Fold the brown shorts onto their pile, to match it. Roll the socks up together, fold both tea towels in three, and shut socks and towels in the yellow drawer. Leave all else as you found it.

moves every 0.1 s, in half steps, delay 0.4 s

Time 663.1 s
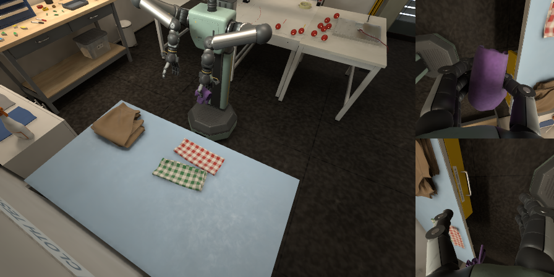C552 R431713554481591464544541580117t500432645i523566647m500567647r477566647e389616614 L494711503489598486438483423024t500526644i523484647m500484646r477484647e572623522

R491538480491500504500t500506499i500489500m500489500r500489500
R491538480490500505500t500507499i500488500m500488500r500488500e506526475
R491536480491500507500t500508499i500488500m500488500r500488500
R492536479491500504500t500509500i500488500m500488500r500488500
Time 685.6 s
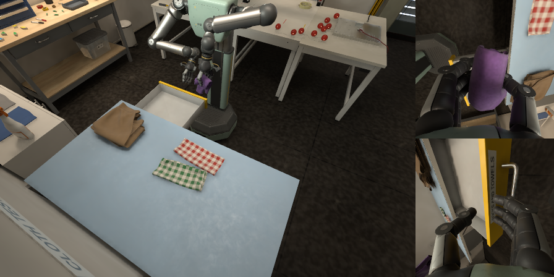C552 R451748584465569436533573560035t500473645i523526646m500526647r477526646e391693637 L494688503489598486438483423024t500526644i523484647m500484646r477484647e571600522

R460492434504500498500
R457494436505500496500
R457492439505500496500
R458490442505500499500
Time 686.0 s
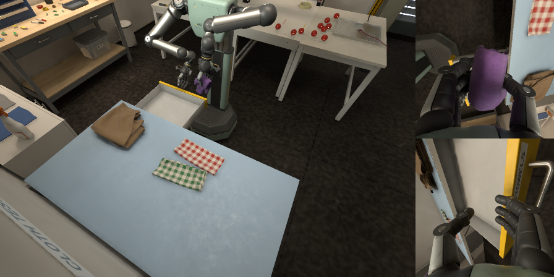C552 R443748570465570437533572561039t500471645i523528646m500528647r477528647e387687633 L494688503489598486438483423024t500526644i523484647m500484646r477484647e572600522

R457488444509500496500
R457482448514498492500e495480485
R451468450518500490500e491470472
R446454454521500489500e487444460
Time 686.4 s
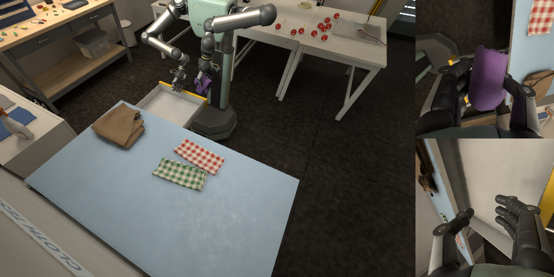C552 R433746555467573440535568564039t500471645i523528646m500528647r477528647e383680628 L494688503489598486438483423024t500526644i523484647m500484646r477484647e572600522

R447446468522500487500e479418462
R452440483523502488500e474406466
R460440501524502487500e480406474
R464440513524500487500e478408489
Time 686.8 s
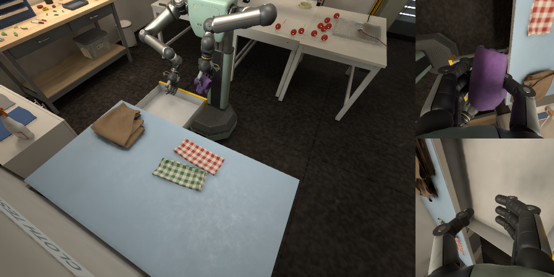C552 R423742544472581448539559571039t500471645i523528646m500528647r477528647e381673623 L494688503489598486438483423024t500526644i523484647m500484646r477484647e572600522

R463438519526500488500e481412496
R459436522527500486500e486412501
R465444519522500487500e493428500
R475458515515500490500e496442500
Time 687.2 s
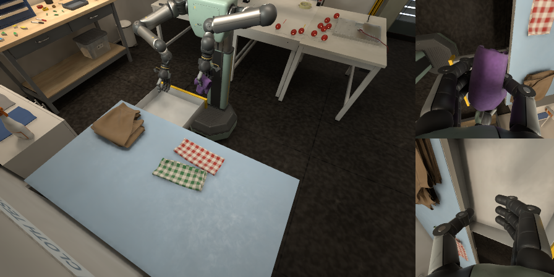C552 R413730541480591463544542580039t500471645i523528646m500528647r477528647e376652619 L494688503489598486438483423024t500526644i523484647m500484646r477484647e572600522

R487476511509500496500e499466497
Re500488496
R501498503
R502498501500500500500
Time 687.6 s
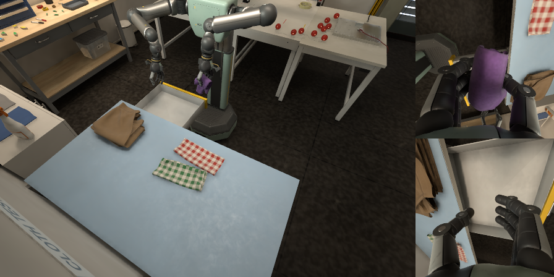C552 R406717545489597479546524585039t500471645i523528646m500528647r477528647e374636620 L494688503489598486438483423024t500526644i523484647m500484646r477484647e572600522

hold
hold
L489504503499498502500
L473514502496496502500
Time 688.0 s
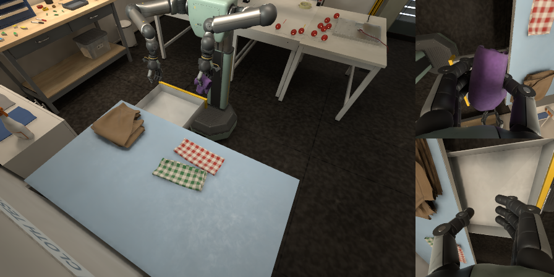C552 R404715546490598482547521586039t500471645i523528646m500528647r477528647e374634620 L494688503489598486438483423024t500526644i523484647m500484646r477484647e572600522

L456524504496496502500
R499500502 L441534504495494504500
L436542506492492505500
L438544507492492505500
L444546508494492506500
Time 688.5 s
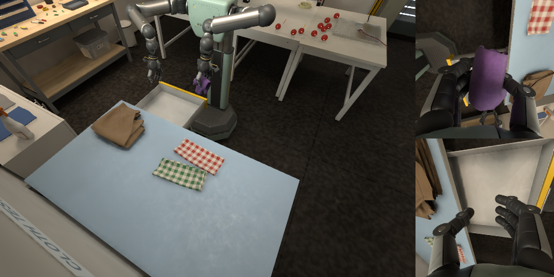C552 R405715546490598482547521586039t500471645i523528646m500528647r477528647e374634619 L490691503489598485440481423024t500526644i523484647m500484646r477484647e566601521

L448548509493492508500
L453552509491492507500e442526495
L454554510489494507500
L457556509489496507500
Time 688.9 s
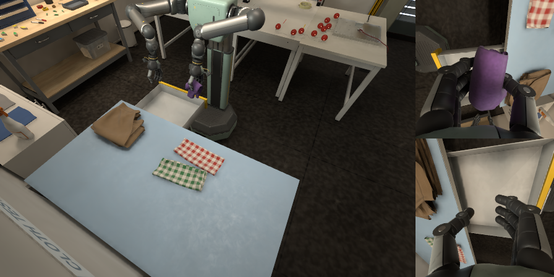C552 R404716546490598482547521586039t500471645i523528646m500528647r477528647e374634619 L474701504486597479445475420024t500526644i523484647m500484646r477484647e553606518

L460558509489496507500
L462562510489496507500
L464564509489496507500
L466568510489496507500
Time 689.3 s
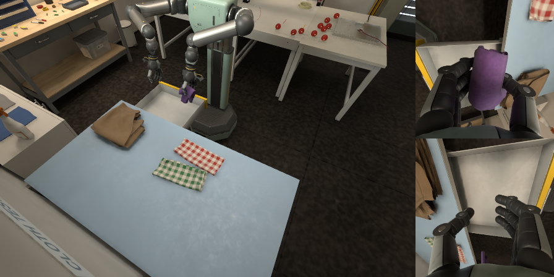C552 R404715546490598482547521586039t500471645i523528646m500528647r477528647e374634620 L464713505483594472450467420024t500526644i523484647m500484646r477484647e541613517

L470570510489496507500
L478560510491498507500e461546507
L486542508494498506500e473528507
L492524505e485516505
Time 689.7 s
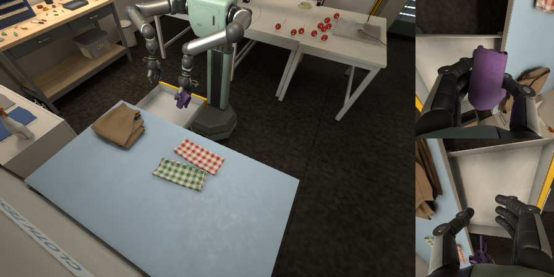C552 R404715546490598482547521586039t500471645i523528646m500528647r477528647e374634620 L455728507480591464455459421024t500526644i523484647m500484646r477484647e530623518

Le495508501
hold
hold
hold
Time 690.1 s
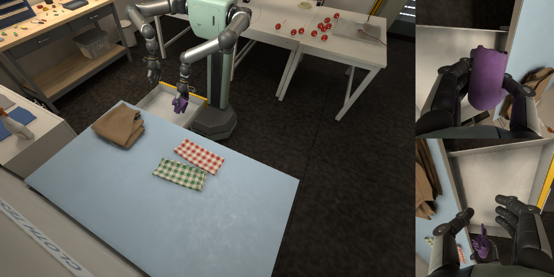C552 R404715546490598482547521586039t500471645i523528646m500528647r477528647e374634620 L451738508478589459458453422024t500526644i523484647m500484646r477484647e524630519

hold
hold
L504498500
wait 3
L497508493497500501500
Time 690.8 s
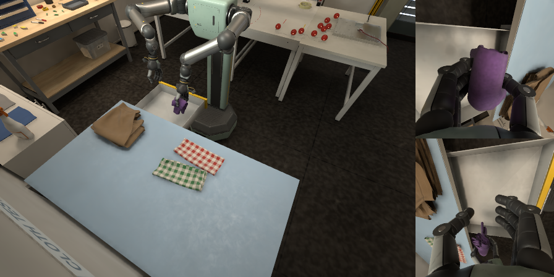C552 R404716546490598482547521586039t500471645i523528646m500528647r477528647e374634620 L451738508477589459458454422024t500526644i523484647m500484646r477484647e524630519

L492518486
L487528483
L485534482498500503500
L490538485496500502500
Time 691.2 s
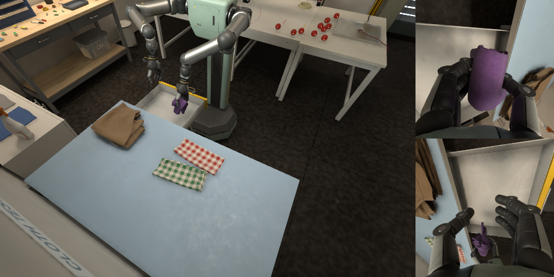C552 R404715546490598482547521586039t500471645i523528646m500528647r477528647e374634620 L451740507478588458458453423024t500526644i523484647m500484646r477484647e524630519

L494538487
L495538492497500501500
L498538496496500502500
L500538500495500504500e501538503
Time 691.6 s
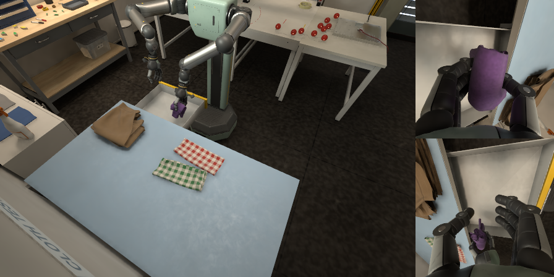C552 R404716546490598482547521586039t500471645i523528646m500528647r477528647e374634620 L448748503477587457458451423024t500526644i523484647m500484646r477484647e521636520

L503538502495500504500e508548502
L508540510495500504500e507546504
L510538515492500505500
L513534522
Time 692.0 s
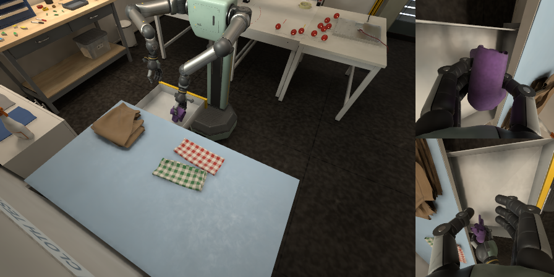C552 R404716546490598482547521586039t500471645i523528646m500528647r477528647e374634620 L447756502476586455459449425024t500526644i523484647m500484646r477484647e520644521

L516532528e510536503
L517526529e518538501
L521524531502500501500e515532502
L520522533504500498500
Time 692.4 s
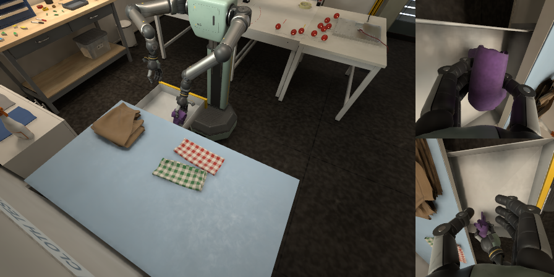C552 R404715546490598482547521586039t500471645i523528646m500528647r477528647e374634620 L448764504474584452460445427024t500526644i523484647m500484646r477484647e521652522

L518522532507500497500
L515516525
L511510516504500498500
L507506509
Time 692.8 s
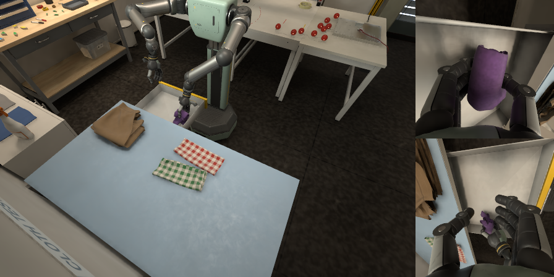C552 R404715546490598482547521586039t500471645i523528646m500528647r477528647e374634620 L453770512475585453459447426024t500526644i523484647m500484646r477484647e524658522

hold
hold
hold
hold
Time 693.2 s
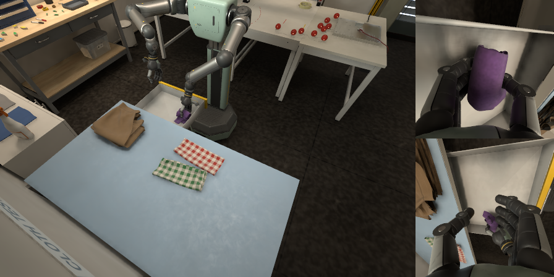C552 R404715546490598482547521586039t500471645i523528646m500528647r477528647e374634620 L454773515476586456459449424024t500526644i523484647m500484646r477484647e524660523

Le512512500
L501498503e532536501
Le547554503
Le551558508
Le548558513
Le545556518
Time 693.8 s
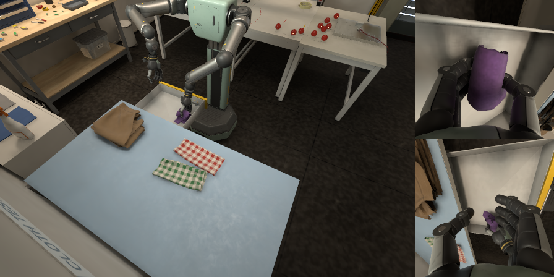C552 R404715546490598482547521586039t500471645i523528646m500528647r477528647e374634620 L454773515476586456458450424024t500526644i523484647m500484646r477484647e527663523

Le543558521
Le538554525
Le536554529
Le534552532
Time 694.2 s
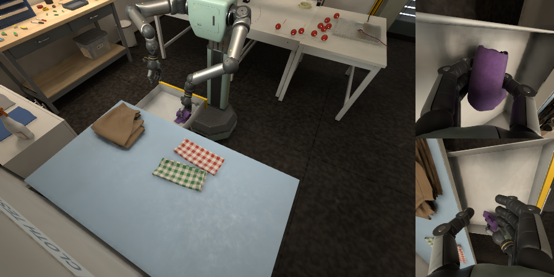C552 R404715546490598482547521586039t500471645i523528646m500528647r477528647e374634620 L454773515476586456458450424024t500526644i523484647m500484646r477484647e538676526

Le530550535
L501498503e528546535
Le526544539
L502498501499500502500e523542539
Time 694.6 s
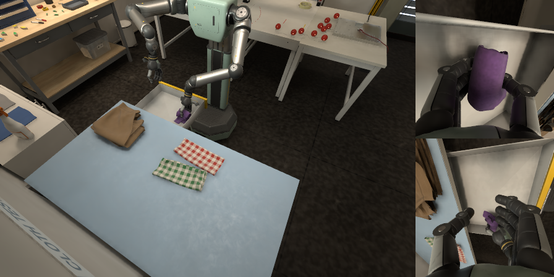C552 R404716546490598482547521586039t500471645i523528646m500528647r477528647e374634620 L454773515476586456458450424024t500526644i523484647m500484646r477484647e546688532

Le520538540
Le515536542
L501498503500500500500e510534541
L500500500504500498500e498526531
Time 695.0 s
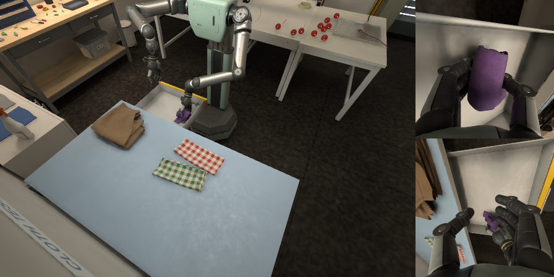C552 R404715546490598482547521586039t500471645i523528646m500528647r477528647e374634620 L454773515476587456458450424024t500526644i523484647m500484646r477484647e552698541

L498502499509500496500
L499506497514500492500
L498506499520500491500
L498506496521500489500
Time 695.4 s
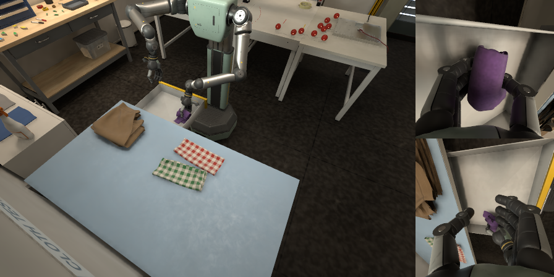C552 R404716546490598482547521586039t500471645i523528646m500528647r477528647e374634620 L454773515477587457458451424024t500526644i523484647m500484646r477484647e554705549

L498506496522500487500
L499506497522500487500
L498506499521500489500
L498506496521500489500
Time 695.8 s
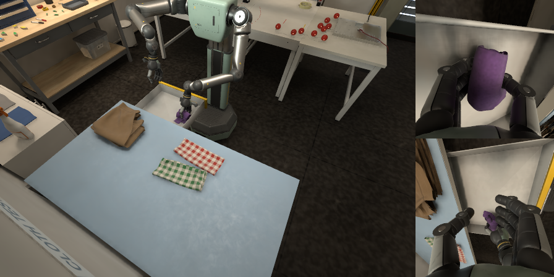C552 R404715546490598482547521586039t500471645i523528646m500528647r477528647e374634619 L454774514482593467456462419024t500526644i523484647m500484646r477484647e546709555

L498504496522500487500
L499502497522500487500
L498500496522500487500t500500501
L499500495522500487500
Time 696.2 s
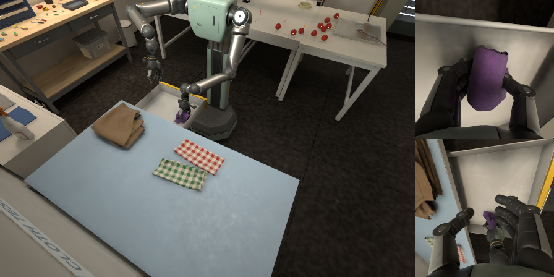C552 R404715546490598482547521586039t500471645i523528646m500528647r477528647e374634619 L453777513490598483453480414024t500526644i523484647m500484646r477484647e533707557

L498500496521500489500
L498500496521500489500t500499500
L499498495519500488500e444430469
L502498497515500490500
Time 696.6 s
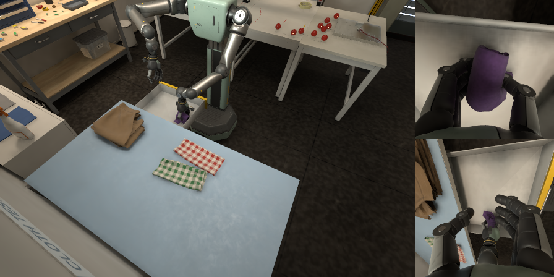C552 R404715546490598482547521586039t500471645i523528646m500528647r477528647e374634620 L453778512500600499452499412024t500526645i523484647m500484646r477484647e519699552

L503500499511500493500e471458487
L503500502
hold
hold
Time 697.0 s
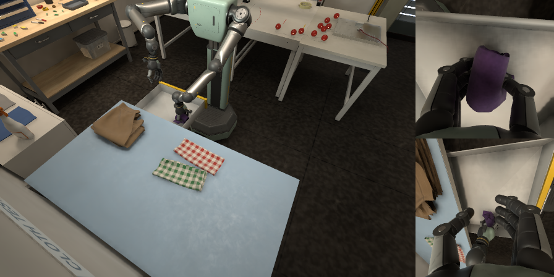C552 R404715546490598482547521586039t500471645i523528646m500528647r477528647e374634620 L452778511508598515453518414023t500525645i523484647m500484646r477484647e509686546

hold
hold
hold
L504500500496500502500
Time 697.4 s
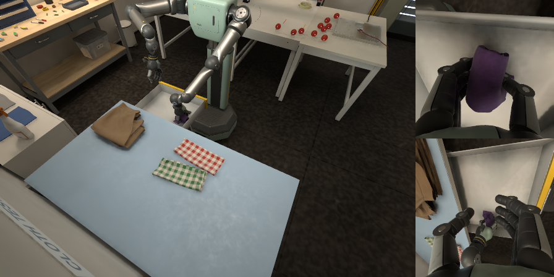C552 R404715546490598482547521586039t500471645i523528646m500528647r477528647e374634620 L452777511510598518453520414022t500524644i523484647m500484646r477484647e507684546

L504498498495500504500t500508502i500492502m500492502r500491502
L505498496492500505500t500524502i500473502m500473502r500473502
L504498498490500505500t500533500i500461500m500461500r500461500
L504498498490500505500t500534499i500468499m500468500r500469499
L504500498492500505500t500531496i500477497m500477497r500478497
L503500495492500505500t500524496m500489498
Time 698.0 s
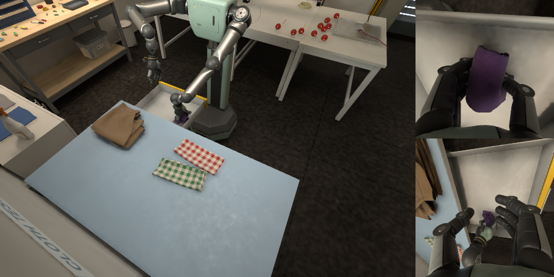C552 R404716546490598482547521586039t500471645i523528646m500528647r477528647e374634620 L451777510508599515453517414029t500527645i523481648m500481648r477480648e509687547

L500498496492500505500t500517496
L499496497493500503500t500509497
L501496498495500504500t500496501
L501496498495500504500t500492502
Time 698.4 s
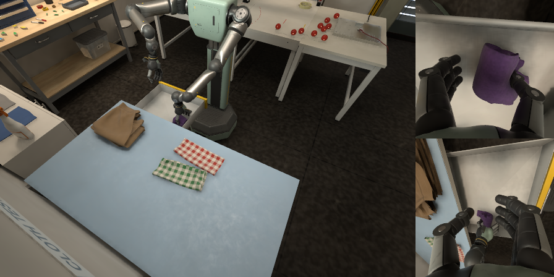C552 R404715546490598482547521586039t500471645i523528646m500528647r477528647e374634620 L451777509504600507452508413104t500564644i523442647m500442647r477443647e514692549

L501496498496500502500t500491503
L501496498496500502500
L500496496496500502500t500497501
L499496497496500502500
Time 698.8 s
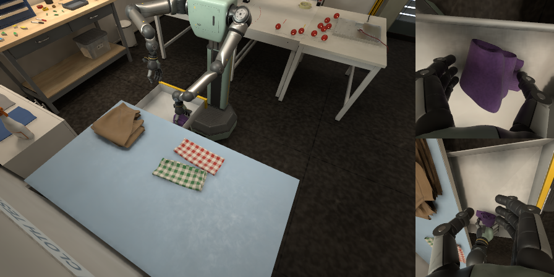C552 R404716546490598482547521586039t500471645i523528646m500528647r477528647e374634620 L451777508501600503452504413111t500569643i523440646m500441647r477441647e516694550

L499496497496500502500
L503498502
L504496505499500502500
L506496506
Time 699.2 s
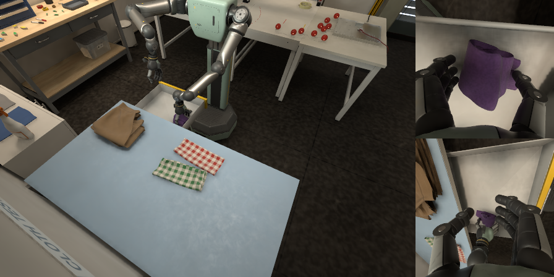C552 R404715546490598482547521586039t500471645i523528646m500528647r477528647e374634620 L450777507500600500452500413104t500562645i523440646m500441647r477441647e517695550

L508498507
L507498509497500501500
L505498508
L506498506
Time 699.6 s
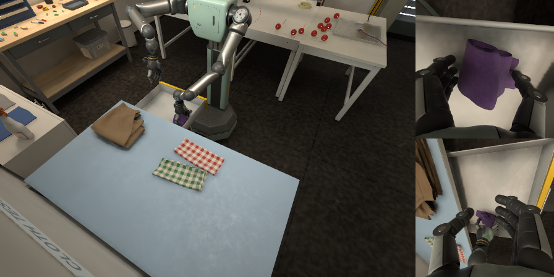C552 R404715546490598482547521586039t500471645i523528646m500528647r477528647e374634620 L450776507499600499451498413104t500562645i523440646m500441647r477441647e519697551

L506496506
L505498508
L505498508
L505496508
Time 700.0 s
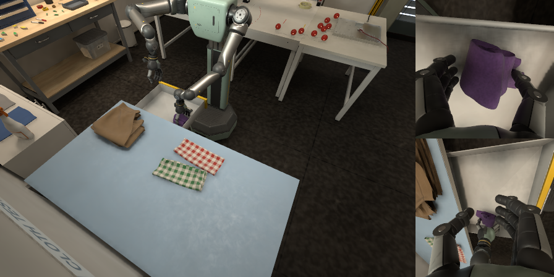C552 R404715546490598482547521586039t500471645i523528646m500528647r477528647e374634620 L451776508499600498451497413104t500562645i523440646m500441647r477441647e520698552

L506496506499500502500
L504498505
hold
hold
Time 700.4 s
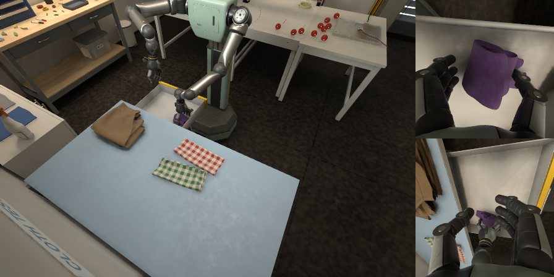C552 R404716546490598482547521586039t500471645i523528646m500528647r477528647e374634620 L452776510499600498451497413104t500562645i523440646m500441647r477441647e521699553

hold
hold
hold
L501488498
L499478497
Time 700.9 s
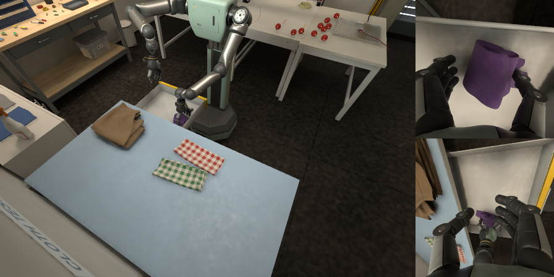C552 R404716546490598482547521586039t500471645i523528646m500528647r477528647e374634620 L452776510498600497452497413104t500562645i523440646m500441647r477441647e521700553

L498474496
L498474496497498501500
L499474495
L499476497
L499484497
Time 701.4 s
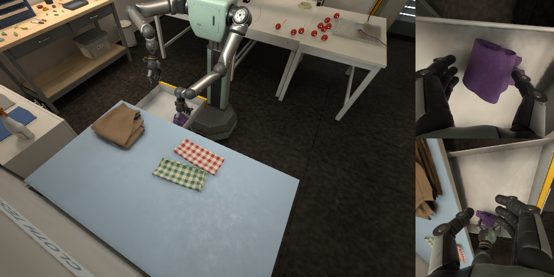C552 R404715546490598482547521586039t500471645i523528646m500528647r477528647e374634620 L451773509498600497451496413104t500562645i523440646m500441647r477441647e520699553

hold
hold
hold
L500482500490502505500t500497500i500504500m500504500r500504500
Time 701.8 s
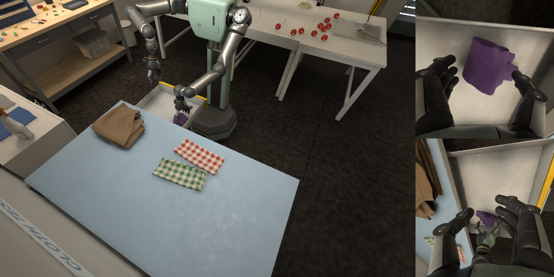C552 R404715546490598482547521586039t500471645i523528646m500528647r477528647e374634620 L451768508498600496452495412104t500562645i523440646m500441647r477441647e519699553

L499466495482502510500t500493500i500508500m500507500r500507500
L498466492478500513500t500490500i500511500m500510500r500510500
L499474490477498512500t500490500i500511500m500511500r500511500
L498484492478500513500t500492500i500511500m500511500r500512500
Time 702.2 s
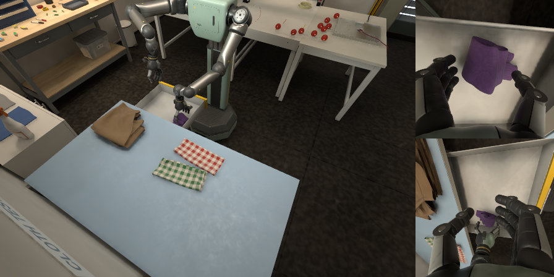C552 R404716546490598482547521586039t500471645i523528646m500528647r477528647e374634620 L450767508496600493452492413103t500561645i523441646m500441647r477441646e520700554

L498492492478500513500t500494500i500511500m500512500r500512500
L500502496479500511500t500494500i500512500m500512500r500512500
L501504498481500512500t500493500i500512500m500512500r500512500
L501504498481500512500t500491500i500505500m500505500r500505500
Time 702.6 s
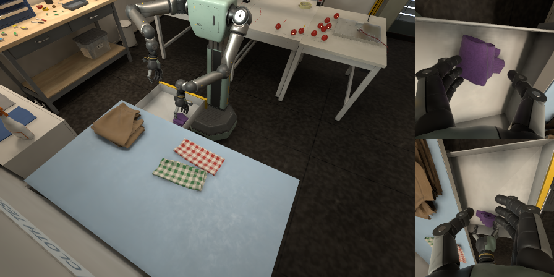C552 R404715546490598482547521586039t500471645i523528646m500528647r477528647e374634620 L449761505486596475454471416078t500551645i523455646m500455646r477455646e530704554

L501506498482500510500t500491500i500505500m500505500r500505500
L500506496485500510500t500490500
L499504495488502509500t500498500i500501500m500501500r500501500
L498502492490502505500t500496500i500503500m500503500r500503500
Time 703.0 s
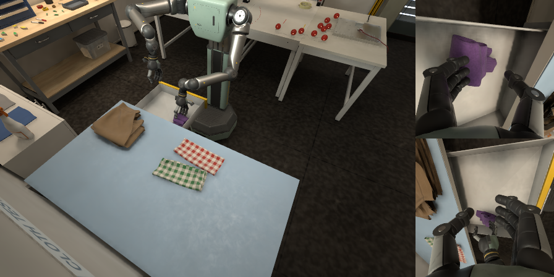C552 R404715546490598482547521586039t500471645i523528646m500528647r477528647e374634620 L448762505480590462456457421061t500545645i523466646m500466647r477466647e542704549

L497502493492500505500t500499500i500501500m500501500r500501500
L497500493492500505500t500495500
L496498491491500507500t500498500i500501500m500501500r500501500
L496500491492500505500t500493499i500504500m500504500r500504500
